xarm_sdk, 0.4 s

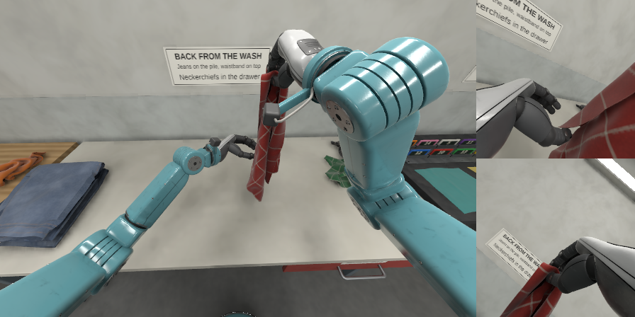R 494 -77 1341, 75 13 -65, 64 10 76, 0, tips 17 44 122, 23 57 125, 5 53 123. L 563 -54 1091, 1 -94 -34, -100 -1 0, 40, tips 15 -20 124, 21 -74 125, 4 -75 125. Base. Head 0 42. Camera 127 0 1448, 74 0 -67, 0 -100 0
right.set_servo_cartesian([494.2, -77.1, 1341.2, 130.4, -0.3, 99.5])
right.set_gripper_position(0)
right.move_thumb(16.7, 44.5, 122.3)
right.move_index(23.0, 56.7, 125.2)
right.move_middle(4.6, 53.0, 122.9)
left.set_servo_cartesian([563.3, -53.6, 1090.6, 179.9, -70.0, -89.4])
left.set_gripper_position(356)
left.move_thumb(15.4, -19.5, 124.2)
left.move_index(21.0, -74.3, 125.3)
left.move_middle(4.3, -75.2, 125.2)
base.move(0.0, 0.0, 0.0)
head.move(0.0, 42.1)

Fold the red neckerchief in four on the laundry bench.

right.set_servo_cartesian([494.0, -77.1, 1341.3, 130.4, -0.3, 99.5])
right.move_thumb(18.7, 67.2, 110.4)
right.move_index(19.9, 38.1, 117.0)
right.move_middle(4.9, 49.7, 121.4)
left.set_servo_cartesian([567.9, -61.1, 1091.1, 181.2, -70.0, -91.0])
left.set_gripper_position(263)
left.move_thumb(15.6, -24.9, 124.1)
left.move_index(21.0, -69.3, 125.2)
left.move_middle(4.3, -71.1, 125.0)
base.move(0.1, -0.3, 0.0)
head.move(0.0, 42.3)
